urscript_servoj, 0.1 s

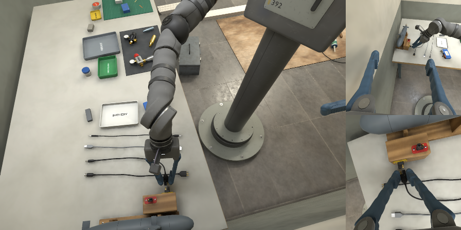R joints 66 6 -65 53 -141 76 -28, 732 25 55, 32 34 -89, 72 -69 0, 16. L joints 36 102 -23 142 -110 41 13, 467 283 370, 76 -41 -51, -53 -84 -11, 124. Camera 789 138 713, -33 -35 -88, -69 73 -3
servoj([1.1547, 0.1125, -1.1266, 0.9215, -2.4540, 1.3330, -0.4906]) # right
rq_move(223) # right
servoj([0.6215, 1.7866, -0.3967, 2.4730, -1.9238, 0.7154, 0.2265]) # left
rq_move(0) # left

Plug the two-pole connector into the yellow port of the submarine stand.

servoj([1.1640, 0.0907, -1.1266, 0.8830, -2.4531, 1.3289, -0.4925]) # right
rq_move(255) # right
